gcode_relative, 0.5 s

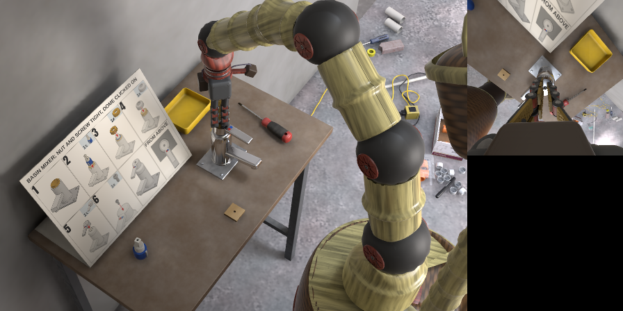R 494 -352 181, 0 0 -100, 45 -90 0, 7. Base. Camera 171 661 1493, 16 -56 -81, -96 -27 0

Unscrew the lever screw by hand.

G91 G1 X-4.7 Y2.5 Z1.1 A-0.2 B0.0 C63.9 S5.3
